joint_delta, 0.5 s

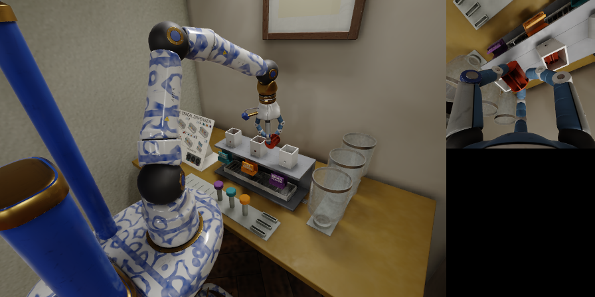R joints -34 29 -53 101 29 57 -54, 528 -47 294, 10 0 -99, 90 43 9, 39, tips 0 -31 146, 16 9 142, -27 17 146. Torso joints 581. Base. Camera -167 -394 716, 65 55 -52, 60 -79 -8

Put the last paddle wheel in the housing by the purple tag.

R608567524406547531432485t500510497i499500500m508486495 B500500500
